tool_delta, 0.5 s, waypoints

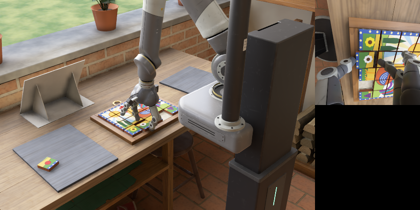R -69 860 1381, -8 99 8, -70 -12 70, 63, tips 0 -46 176, 30 102 173, 0 40 178, -30 101 173. Base. Camera 906, -1 49 87, 100 2 0

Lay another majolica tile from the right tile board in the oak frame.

R501508477504501489483t500517497i500501499m500500500r500502499 B500500500
